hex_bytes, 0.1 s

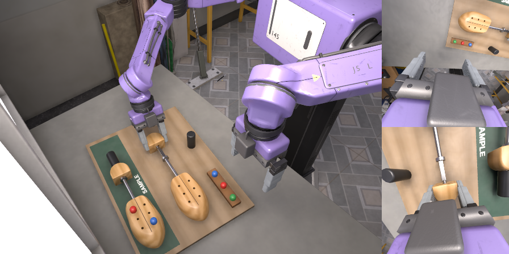R -130 746 585, 18 94 -29, -86 0 -51, 55. L 118 527 344, 0 100 0, -52 0 86, 94. Base. Camera 792, -2 76 65, 100 2 0

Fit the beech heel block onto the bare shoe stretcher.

855803821800800800852800800800800800800000800800800
